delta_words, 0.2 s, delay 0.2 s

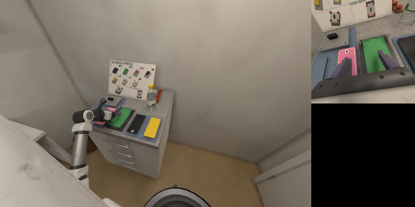R -287 495 501, 21 62 76, 96 0 -27, 87. Base. Camera 555, 0 64 77, 100 0 0

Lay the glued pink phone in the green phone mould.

R left 67 up 5 near 3 tipaway 1 close 1 B500500500
